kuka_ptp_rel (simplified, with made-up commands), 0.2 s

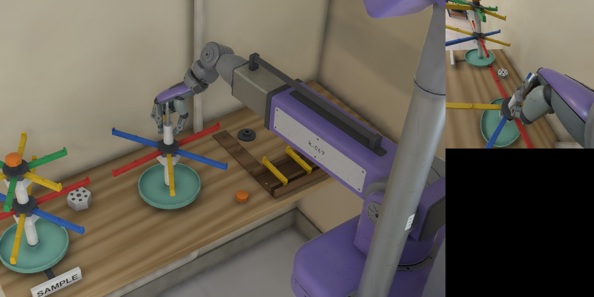R joints -5 89 105 34 -70 -35, 664 174 218, -23 20 -95, 76 64 -5, 22, tips 15 27 122, 24 64 123, 6 64 123, -8 29 65, -17 31 57. Torso joints 660. Base. Camera -457 808 1297, 61 -44 -66, -56 -83 3

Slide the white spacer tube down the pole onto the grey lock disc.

PTP_REL {A1 -0.57, A2 3.56, A3 6.7, A4 -1.79, A5 -2.93, A6 3.58}
GRIP(37.9)
SET_thumb({thumb_x 0.0, thumb_y -6.1, thumb_z -1.0})
SET_index({index_x 0.1, index_y 12.0, index_z -0.3})
SET_middle({middle_x 0.0, middle_y 7.7, middle_z 0.0})
SET_ring({ring_x 0.5, ring_y 0.4, ring_z 4.9})
SET_little({little_x -0.6, little_y 0.0, little_z 4.0})
